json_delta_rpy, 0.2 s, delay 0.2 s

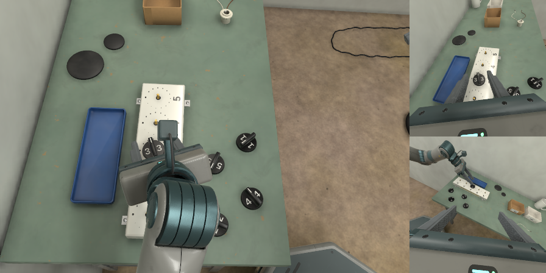R 458 -302 321, 51 54 -67, 79 -60 13, 128. L 673 46 94, 59 -40 -70, -57 -82 0, 56. Camera 470 217 647, 22 -40 -89, -81 -59 6

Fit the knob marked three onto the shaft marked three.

{"left": {"position": {"x": -20.4, "y": 14.1, "z": 21.2}, "grip": 0.60}}
